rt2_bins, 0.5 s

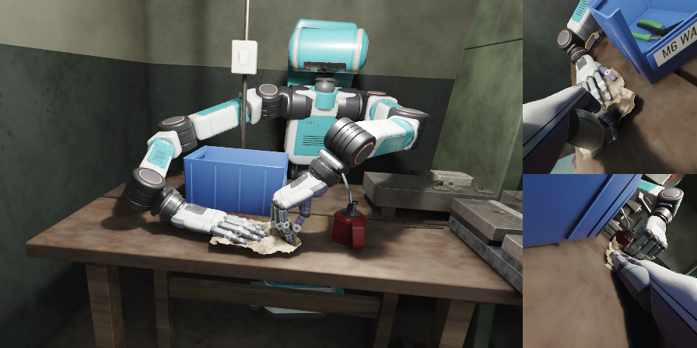R 604 -319 668, 9 38 -92, 19 90 39, 26, tips 55 104 74, 27 140 92, 4 150 96, -18 141 93, -39 120 81. L 636 -181 734, 4 6 -100, 12 99 7, 0, tips 15 -46 122, 22 -57 122, 5 -56 122, -13 -52 119, -28 -54 107. Camera 1205 -301 1036, -95 9 -29, 7 100 5

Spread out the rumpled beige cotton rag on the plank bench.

0 128 128 128 128 128 128 224 127 128 128 128 128 128 129 128 128 128 128 128 128 128 128 128 126 128 141 127 128 254 128 128 128 128 128 128 128 128 128 128 128 128 128 128 128
